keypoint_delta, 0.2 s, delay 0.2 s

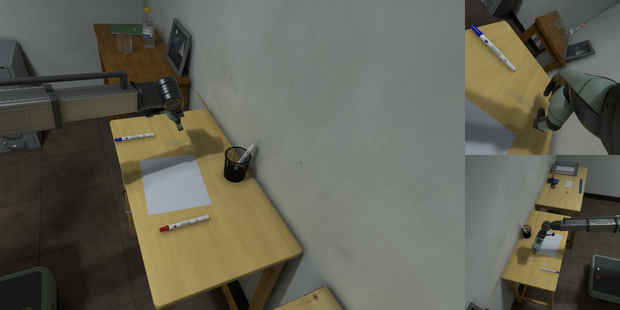R -115 625 892, 35 93 12, -38 2 93, 18, tips 17 24 106, 17 70 108, 6 44 74, -10 40 66. Camera 731, 9 64 77, 99 -13 0

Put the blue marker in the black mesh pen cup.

R447538555443516475437516482t500500500i500499500m500500500r500500500
